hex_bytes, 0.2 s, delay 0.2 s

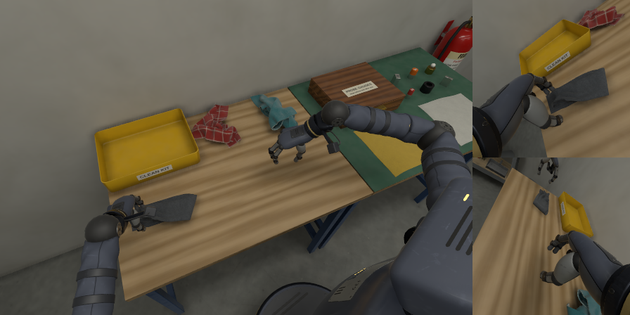R 155 722 518, -3 100 0, -100 -3 -1, 51, tips 15 14 125, 23 79 126, 6 80 125, -10 40 66, -21 39 60. L -302 760 332, 11 99 6, 34 2 -94, 59, tips 15 -10 125, 24 -84 126, 7 -84 125, -10 -41 66, -21 -39 60. Base. Camera 875, -1 81 59, 100 1 0

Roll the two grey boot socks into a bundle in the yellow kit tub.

7FD7F87FE80080080078A80080080080080080080080080080080080080080080098E75F8D280D7908E6317800800800800800800800800800800800800800800800800800800
